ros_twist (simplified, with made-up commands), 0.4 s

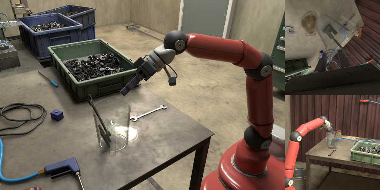R 626 -219 955, 72 -22 -65, 58 71 40, 35. Camera 1005 372 1359, -52 -68 -51, -80 60 2

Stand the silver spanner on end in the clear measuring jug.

twist: {linear: {x: -0.093, y: -0.025, z: -0.021}, angular: {x: 0.95, y: -0.10, z: -0.81}}
gripper: {position: 0.035}
